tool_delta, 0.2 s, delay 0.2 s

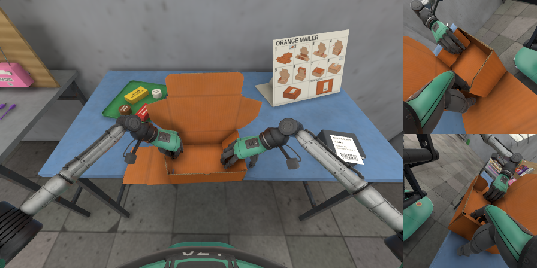R 136 546 302, -8 100 1, -100 -8 -2, 82, tips 15 1 126, 21 94 127, 4 100 126, -13 95 122, -28 96 106. L -109 559 352, 0 99 15, -100 0 2, 0, tips 15 -38 124, 20 -50 125, 5 -50 125, -12 -49 121, -27 -48 109. Base. Head 0 48. Camera 577, 0 77 63, 100 0 0

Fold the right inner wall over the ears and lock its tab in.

R498494499500500500499t500500500i501503499m500500500r500500500l500501500 L503503514499501500500t504469485i499514493m499506497r500504499l500501500 B500500500 E500500
